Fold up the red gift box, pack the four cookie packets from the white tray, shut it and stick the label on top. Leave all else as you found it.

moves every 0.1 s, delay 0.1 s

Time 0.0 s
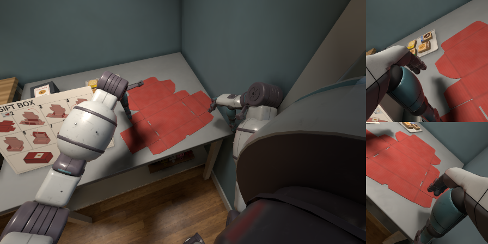C553 R544653372500600500441500580119t521486652i530630654m506630655e550659262 L427653390500600500560500420119t521513652i530370654m506370654e408625261 E464553

hold
E510499
E536495
E570490
E601486
E616484
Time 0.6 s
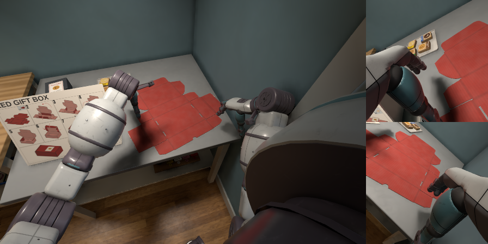C552 R559654367500600500449500586119t521486652i530630654m506630655e553660256 L445653397500600500551500414119t521513652i530370654m506370654e412626270 E470552

E610484
E584488
hold
hold
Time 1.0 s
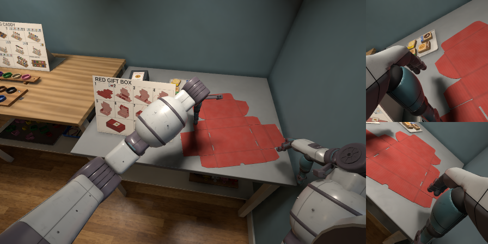C549 R611655328500600500492500600119t521486652i530630654m506630655e558661231 L521654404500600500508500400119t521513652i530370654m506370654e437627304 E495549

hold
hold
hold
hold
hold
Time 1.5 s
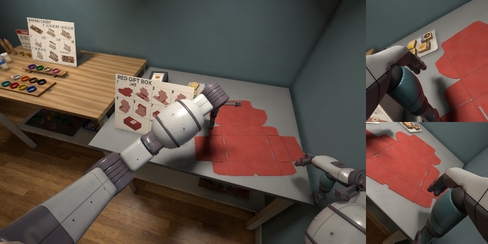C548 R618655318500600500500500600119t521486652i530630654m506630655e558661226 L535654402500600500501500400119t521513652i530370654m506370654e443627309 E500548

Le496496504
Le488486512
Le481478520
L499499501e479473522
Le481472522
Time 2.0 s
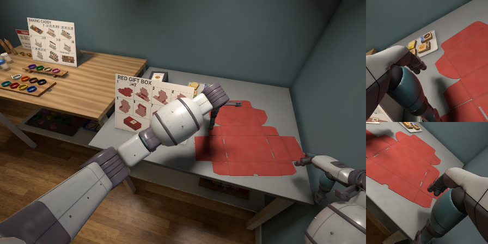C548 R618655319500600501500499600119t521486652i530630654m506630655e558661226 L535654402500600501501501400119t521513652i530370654m506370654e439622313 E500548

Le482470522
Le484469521
Le486469520
Le488466519
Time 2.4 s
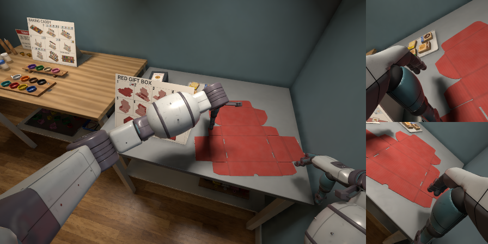C548 R618655318500600500500500600119t521486652i530630654m506630655e558661226 L535655402500600500501500400119t521513652i530370654m506370654e431610322 E500548

Le490466519
Le493471515
hold
hold
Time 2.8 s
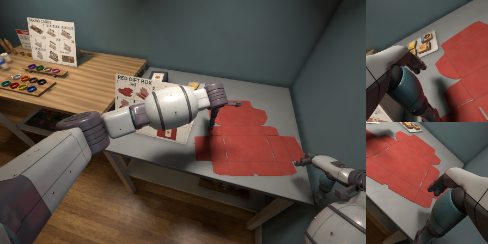C548 R618655318500600500500500600119t521486652i530630654m506630655e558661226 L535655402500600500501500400119t521513652i530370654m506370654e427598329 E500548

hold
hold
hold
R503500520499503500500t500502501i500498501m500498500e522499499 L497479501t500498501i500502501m500502500e496488506
R505500540498506500500t500505501i500494501m500494500e545497499 L494458502499500501500t500495501i500506501m500506500
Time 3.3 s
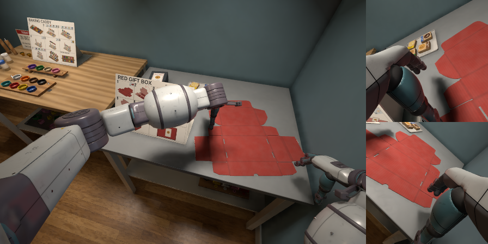C548 R618655319500600500500500600119t521486652i530630654m506630655e558661226 L534655402500600500501500400119t521513652i530370654m506370654e427597330 E500548

R507500552498508500500t500509501i500492501m500491500e559493502 L493444504498500501500t500492501i500508501m500509500
R506502552498508501500t500510501i500491500m500490500e560490505 L494447502497501501500t500490501i500509500m500510500
R506502551499508501500t500510500i500491500m500489500e557487511 L492448502497501501500t500489500i500509500m500511500
R506501551499508501500t500510500i500490500m500489500e538489526 L490446504t500489500i500510500m500511500
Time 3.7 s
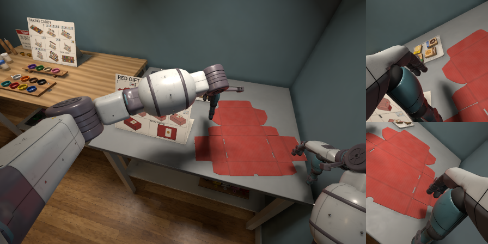C548 R620656336499600497509504600105t522496653i530620655m506621654e579658228 L532636402499600498500498400105t522505653i530380655m506379654e424587333 E500548

R506501551499508501500t500511500i500490500m500489500 L487447505497500502500t500490500i500510500m500511500
R505501551499508501500t500511500i500489500m500490500 L482450506496501503500t500490500i500511500m500511500
R505501551499508500500t500511500i500489500m500489500 L474456508494501504500t500489500i500511500m500511500
R505500552499508500500t500510500i500489500m500489500 L467462511492501505500t500490500i500511500m500511500
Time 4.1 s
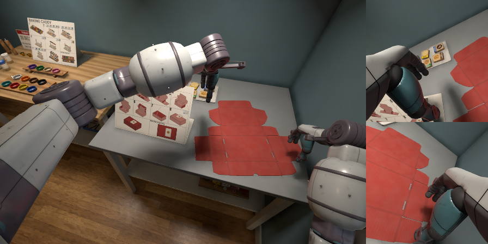C548 R622656357497600493520507598078t522509653i530607655m506607654e590655242 L526615404497600495499495400078t522492653i530393655m506393654e421576337 E500548

R505500552499508500500t500510500i500489500m500489500 L460470513490501505500t500491500i500511500m500510500
R506500552499508500500t500509500i500495500m500495500e496488548 L455479514490502506500t500491500i500505500m500505500e483477502
R505501551499508500500t500507500i500495500m500495500 L451489515489502507500t500492500i500505500m500505500e482481500
R504500552499508500500t500502500i500496500m500496500 L449496516489502507500t500500499m500502500e484484499
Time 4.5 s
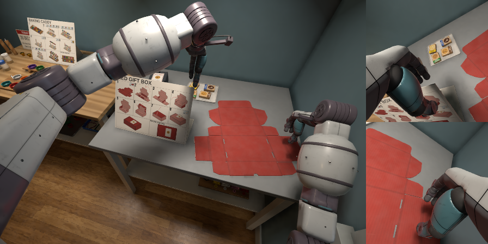C548 R624657377495599491530510595053t522521653i530594655m506594654e590650262 L511602408490598483498483402053t522480653i530406655m506406654e415567338 E500548

R505500552499508500500t500498500i500499500m500499500 L449501516489502507500t500493498i500510498m500505499
R506500552499508500500t500505499i500495499m500498499 L450503516489502507500t500499500i500502500m500502500
R506501551499508500500t500501500i500499500m500499500 L450504516489502507500t500497500i500502500m500501500
R506501551499508500500t500502500i500498500 L450504516489502507500t500490499i500505499m500504499
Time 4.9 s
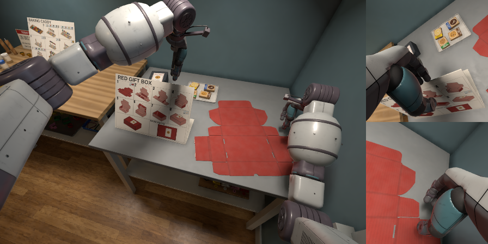C548 R626657398493599488541513590047t522524653i530591655m506592654e589642281 L490602414479593468498467406041t522473652i530413654m506410654e410562337 E500548

R505501551499508499500i500501500 L449504516489501507500t500500501i500498500m499500500
R504500548499508499500i500501500 L453504514490501506500m500499501e497488501
R502500532 L469502509494501504500m500498501
R501499513
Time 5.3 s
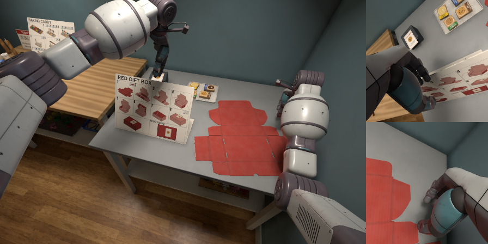C548 R628658418492599486550517585044t522526653i530590655m506591654e588630299 L469603419471584455500453412040t522472653i530411654m506410654e408559337 E500548

hold
hold
L501499500
hold
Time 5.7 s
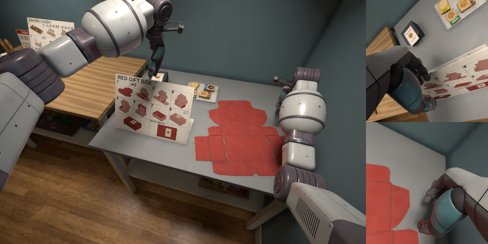C548 R628658421492599487551516584045t522526653i530590655m506591654e588628301 L466603420469583453500451413043t522474654i530410654m506410655e407557337 E500548

hold
R499501502 L499502501
L500501501
L500501501
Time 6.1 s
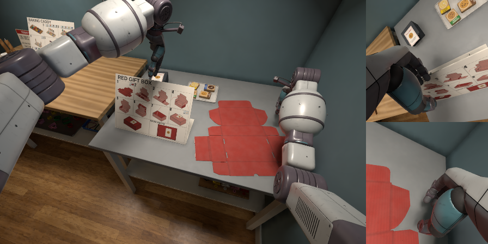C548 R628658421492599487551515584045t522526653i530590655m506591654e588629301 L466603420469583454500451413043t522474654i530410654m506410655e407557337 E500548

R500500500
hold
hold
B500501499
B500504497
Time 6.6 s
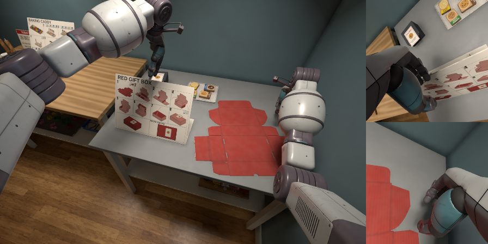C548 R628658421492599487551515584045t522526653i530590655m506591654e588628301 L466604421469583454500451413043t522474654i530410654m506410655e408558337 E500548

B501510492
B501516488
R498499500500501500500 B502522483
B502526480
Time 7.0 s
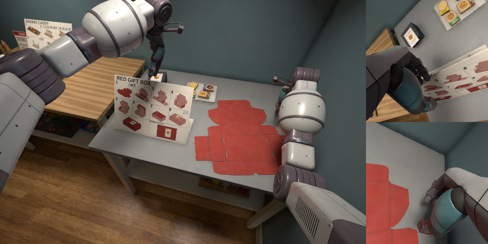C548 R628658421492599487551516584045t522526653i530590655m506591654e587628301 L466604421469583454500451413043t522474654i530410654m506410655e407558337 E500548

B502530477
B502533474
B503536472
R500500500 B503538470
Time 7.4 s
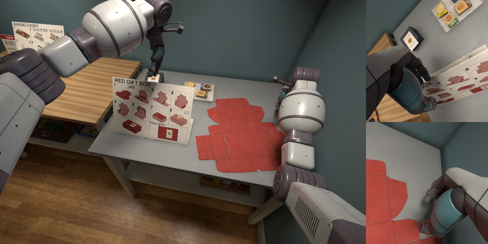C548 R628658421492599487552516584045t522526653i530590655m506591654e588628301 L466604421469583454500451413043t522474654i530410654m506410655e407558337 E500548

B503539470
B503539470
B504538471
B503536472
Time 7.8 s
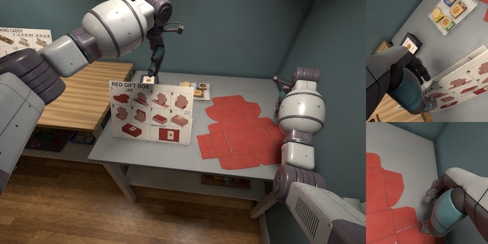C548 R628658421492599487552516584045t522526653i530590655m506591654e588628301 L466604421469583454500451413043t522474654i530410654m506410655e408558337 E500548

B503533474
B502530477
B502525480
B502521484
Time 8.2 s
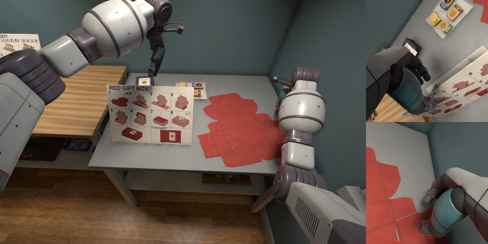C548 R628658421492599487552515584045t522526653i530590655m506591654e588628301 L466604421469583454500451413043t522474654i530410654m506410655e408558337 E500548

B501515488
B501510492
hold
hold
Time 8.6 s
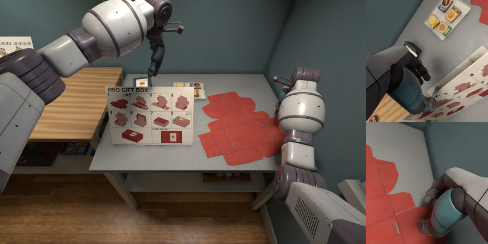C548 R628658421492599487552515584045t522526653i530590655m506591654e588628301 L466604421469583454500451413043t522474654i530410654m506410655e408558337 E500548

hold
hold
hold
hold
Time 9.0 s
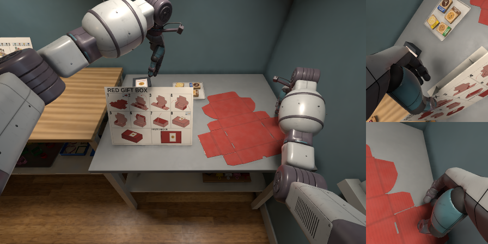C548 R628658421492599487552516584045t522526653i530590655m506591654e587628301 L466604421469583454500451413043t522474654i530410654m506410655e407558337 E500548

hold
hold
hold
L499512496t500496500i500501500m500502500
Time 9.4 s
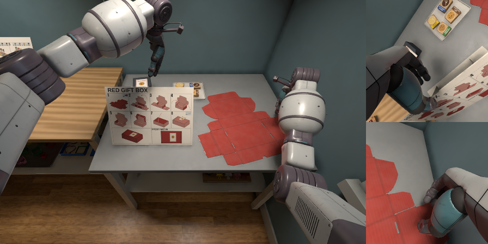C548 R628658421492599487552516584045t522526653i530590655m506591654e588628301 L466604421469583454500451413043t522474654i530410654m506410655e408558337 E500548

L498525491t500493500i500505500m500506500
L496533488t500493500i500508500m500509500
L495529489500501500500t500494500i500510500m500505500
L493524489t500495500i500505500m500506500
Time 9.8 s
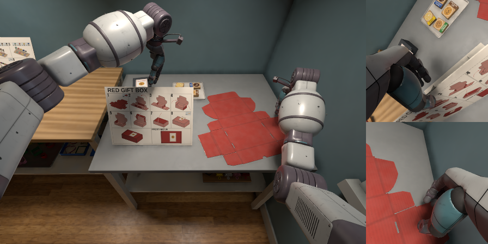C548 R628658421492599487552516584045t522526653i530590655m506591654e588629301 L465613417469583454500451413030t522467654i530416655m506417655e405563335 E500548

L493523488t500499500i500501500m500501500
L492522488t500494498i500503499m500504499
L492520489t500498500i500501500m500502500e488508493
L495513493t500497499i500501500m500501500
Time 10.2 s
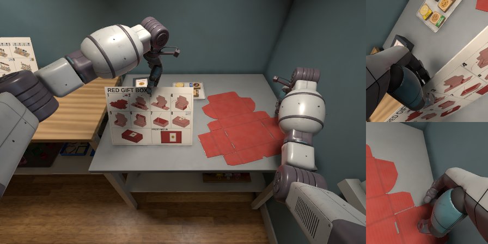C548 R628658421492599487552516584045t522526653i530590655m506591654e588628301 L462622413469583454499451413020t522462653i530421654m506421654e400568332 E500548

Lt500493498i500504499m500502499
Lt499501500i500501500m500501500
L501500500
Lm500499501
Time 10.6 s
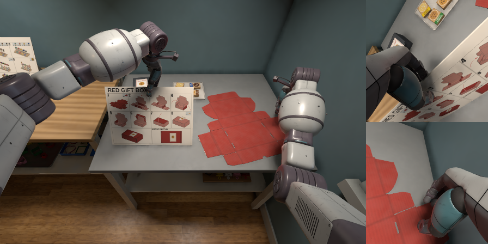C548 R628658421492599487552515584045t522526653i530590655m506591654e588628301 L461625411469583454499451413016t522459652i530423654m506422654e398569331 E500548

hold
hold
L500499499
L500498498
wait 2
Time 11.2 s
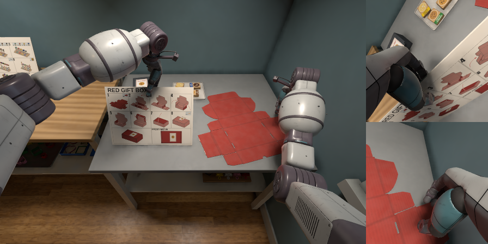C548 R628658421492599487552516584045t522526653i530590655m506591654e588628301 L461624411469583454499451413020t521462653i530422654m506422655e398569331 E500548

hold
Lt500497500i500501500m500503500
Lt500495500i500504500m500506500
hold
Lt500496500i500504500m500506499
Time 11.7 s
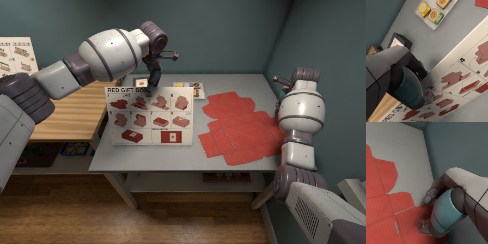C548 R628658421492599487552516584045t522526653i530590655m506591654e588628301 L461624411469583454499451413013t521459653i530424654m506426655e398569330 E500548

Lt500496500i500504500m500501499
Lt500496500i500504500
Lt500496500i500504500m500499500
L500500500t500496500i500499500
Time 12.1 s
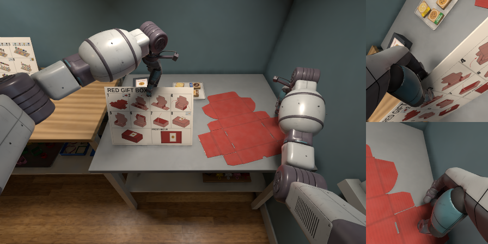C548 R628658421492599487552516584045t522526653i530590655m506591654e588628301 L461624411469583454499451413006t521454653i530428655m506427654e398569330 E500548

Lt500496500
Lt500496500
Lt500497499i500505499m500502499
Lt501490496i500511497m500505498
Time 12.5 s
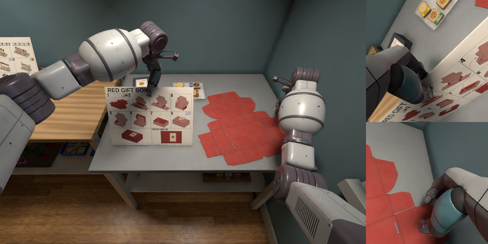C548 R628658421492599487552516584045t522526653i530590655m506591654e588628301 L461624411469583454499451413002t521450653i530427655m506427655e398569331 E500548

Lt502482492i500516495m500507497
Lt503478490i499516494m500507497
Li499516494
Lm501507497
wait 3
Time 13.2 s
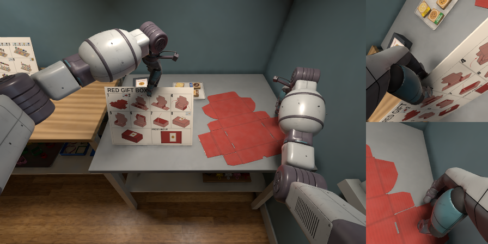C548 R628658421492599487552516584045t522526653i530590655m506591654e588628301 L461624411469583454499451413000t522448652i530431654m506430653e398569330 E500548

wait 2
L500498500
L500496500
L500493500
L501493500
hold
